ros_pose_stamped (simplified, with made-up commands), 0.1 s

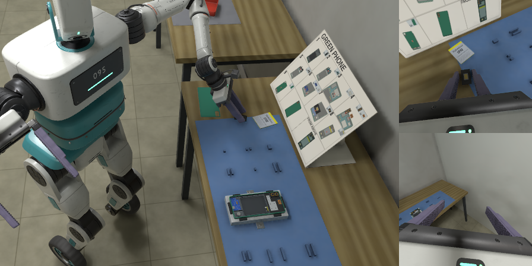R 387 -386 424, 87 -4 -49, -15 -97 -19, 128. L 435 424 17, 56 26 -79, 42 -91 0, 40. Base. Camera 814 -580 1102, -32 57 -75, 82 57 9
right_pose: {position: {x: 0.3867, y: -0.3863, z: 0.4244}, orientation: {x: -0.854, y: 0.113, z: -0.505, w: 0.044}}
right_gripper: {position: 0.1280}
left_pose: {position: {x: 0.4348, y: 0.4235, z: 0.0171}, orientation: {x: -0.923, y: -0.206, z: -0.318, w: 0.070}}
left_gripper: {position: 0.0400}
base: {forward: 0.0000, left: 0.0000, turn_left: 0.000}

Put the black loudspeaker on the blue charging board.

left_pose: {position: {x: 0.4349, y: 0.4235, z: 0.0174}, orientation: {x: -0.923, y: -0.206, z: -0.318, w: 0.070}}
left_gripper: {position: 0.0270}
base: {forward: -0.0001, left: 0.0000, turn_left: 0.000}
